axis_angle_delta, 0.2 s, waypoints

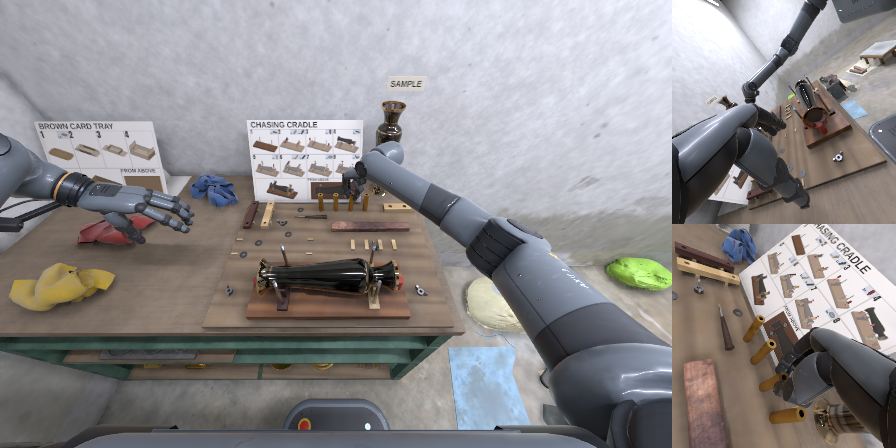R 745 -56 88, 1 0 -100, 77 64 1, 8, tips 16 33 123, 25 58 124, 6 57 124, -13 40 62. L 456 388 225, 4 -25 -97, -17 95 -26, 96, tips 17 10 123, 29 -103 125, 6 -104 125, -18 -103 121. Base. Head 0 47. Camera 130 0 601, 68 0 -73, 0 -100 0

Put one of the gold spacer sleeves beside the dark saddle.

right position: -0.1 0.0 0.3; gripper: 0.0; thumb: 0.2 1.7 -0.6; index: -0.1 -0.9 -0.4; middle: 0.0 -0.8 -0.4; ring: 0.0 0.0 -0.2
left position: 0.0 0.0 0.0; thumb: 0.0 0.0 0.0; index: 0.0 0.0 0.0; middle: 0.0 0.0 0.0; ring: 0.0 0.0 0.0
base: 0.0 0.0 0.0
